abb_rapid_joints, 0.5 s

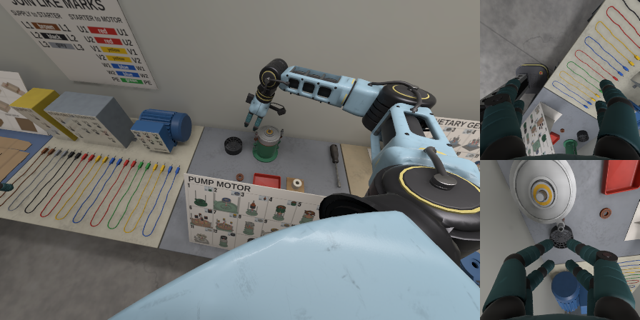R joints 70 60 -77 93 -96 73 76, 534 -286 199, 17 17 -97, -71 70 0, 18, tips 19 -17 131, 19 17 131, -19 16 132, -19 -17 131. L joints 136 82 -123 113 -80 100 29, 399 384 354, 0 0 -100, 100 0 0, 112, tips 19 66 131, 19 -66 131, -19 -66 131, -19 66 131. Torso joints 848. Base. Head -26 57. Camera 116 -29 684, 48 -24 -84, -43 -90 0
T_ROB_R: MoveAbsJ [70.3,60.3,-76.9,92.8,-96.3,72.9,75.7], vmax, fine, tool0;
T_ROB_R: g_MoveTo 18.1;
T_ROB_R: Set_thumb [18.6,-17.1,131.0];
T_ROB_R: Set_index [18.6,17.3,131.0];
T_ROB_R: Set_middle [-18.6,16.2,131.6];
T_ROB_R: Set_ring [-18.6,-16.6,131.4];
T_ROB_L: MoveAbsJ [136.3,82.5,-123.0,112.7,-79.9,99.9,29.4], vmax, fine, tool0;
T_ROB_L: g_MoveTo 111.7;
T_ROB_L: Set_thumb [18.6,66.1,131.0];
T_ROB_L: Set_index [18.6,-66.1,131.0];
T_ROB_L: Set_middle [-18.6,-66.1,131.0];
T_ROB_L: Set_ring [-18.6,66.1,131.0];
Set_torso [847.8];
Set_base [0.0,0.0,0.0];
Set_head [-25.8,57.3];

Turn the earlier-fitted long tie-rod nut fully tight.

T_ROB_R: MoveAbsJ [70.9,63.1,-75.6,93.0,-91.9,75.6,61.4], vmax, fine, tool0;
T_ROB_R: g_MoveTo 17.9;
T_ROB_R: Set_thumb [18.9,-17.3,131.1];
T_ROB_R: Set_index [18.6,17.6,131.2];
T_ROB_R: Set_middle [-18.6,16.3,131.5];
T_ROB_R: Set_ring [-18.6,-16.8,131.3];
T_ROB_L: MoveAbsJ [136.3,82.6,-123.0,112.8,-79.9,100.0,29.5], vmax, fine, tool0;
Set_head [-25.6,57.3];
